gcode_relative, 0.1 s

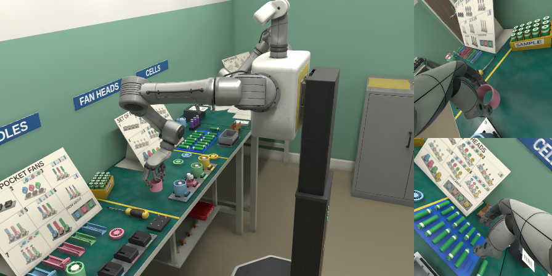R 573 -499 168, 0 0 -100, 96 26 1, 56, tips 13 15 134, 25 87 136, 7 87 136, -11 43 71. L 522 177 84, 0 0 -100, -38 -93 0, 48, tips 13 -19 134, 26 -82 136, 7 -83 135, -11 -44 64. Base. Camera -235 1318 863, 37 -84 -40, -92 -39 -4

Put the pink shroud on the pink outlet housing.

T1 G91 G1 X0.0 Y0.0 Z0.0 A0.0 B0.0 C0.0 S56.3
T2 G91 G1 X-10.6 Y-17.4 Z8.5 A0.0 B0.1 C7.5 S32.6
T2 M100 (ring) 0.0 -0.5 -1.0
